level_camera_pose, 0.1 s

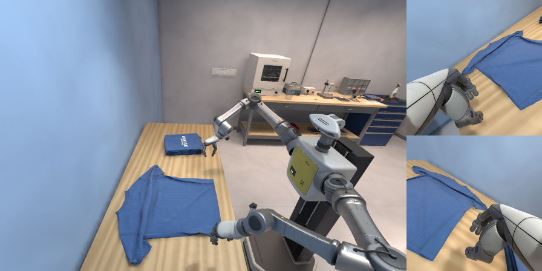R 99 782 1078, 1 99 -14, -100 0 -7, 36, tips 14 25 134, 25 76 135, 7 77 135, -11 77 132. L 142 781 469, 1 99 14, 100 0 -10, 36, tips 14 -24 134, 24 -76 135, 7 -77 135, -11 -77 131. Base. Camera 963, 4 50 86, 100 -7 0
R525695519501599486400500493036t500500500i500500500m500500500r500500500 L536695367501599514600500490036t500500500i500500500m500500500r500500500 B500500500

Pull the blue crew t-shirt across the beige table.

R529702514500599488400500493043t499496500i500504500m500504500r500504500 L539702375501599512600500492044t499504500i500496500m500496500r500496500
